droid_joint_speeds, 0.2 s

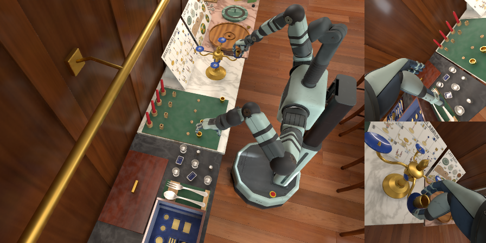R joints 157 -2 -27 129 -9 6 7, 446 -356 220, -1 0 -100, 90 -44 -1, 42, tips 13 12 104, 20 67 105, 5 66 105, -8 34 55. L joints 170 70 47 114 83 -11 -50, 423 369 355, 0 0 -100, -100 -1 0, 81, tips 13 10 103, 18 -89 104, 3 -89 105, -11 -90 102. Torso joints 716. Base. Camera 298 975 1344, 22 -51 -83, -93 -36 -2

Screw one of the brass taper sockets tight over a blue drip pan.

[0.00, 0.71, -0.63, -0.34, -1.37, -0.51, -2.53, 0.48, 0.000, 0.000, 0.000, 0.000, 0.000, 0.000, 0.000, 0.000, 0.000, 0.000, 0.000, 0.000, 0.00, 0.00, 0.00, 0.01, 0.00, 0.00, 0.00, 0.00, 0.000, 0.000, 0.000, 0.000, 0.000, 0.000, 0.000, 0.000, 0.000, 0.000, 0.000, 0.000, 0.000, 0.000, 0.000, 0.00]
